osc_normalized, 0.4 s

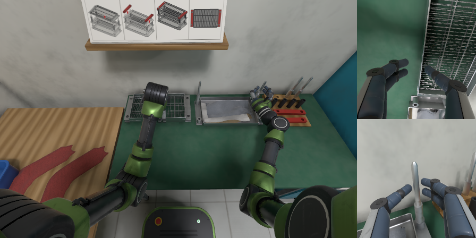R 714 -440 922, 96 -30 0, -30 -96 0, 19, tips 0 -18 145, 12 17 147, -12 18 146. L 574 77 881, 0 0 -100, 100 0 0, 33, tips 0 26 146, 12 -24 146, -12 -25 147. Base. Head 0 55. Camera 106 -1 1518, 57 0 -82, 0 -100 0

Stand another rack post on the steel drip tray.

[-0.064, 0.036, 0.003, 0.001, 0.001, -0.007, 0.60, 0.000, 0.000, 0.000, 0.000, 0.000, 0.000, 0.000, 0.000, 0.000, 0.000, 0.000, 0.000, 0.000, 0.000, 0.000, 0.47, 0.000, 0.000, 0.000, 0.000, 0.000, 0.000, 0.000, 0.000, 0.000, 0.000, 0.000, 0.000, 0.000, 0.000]
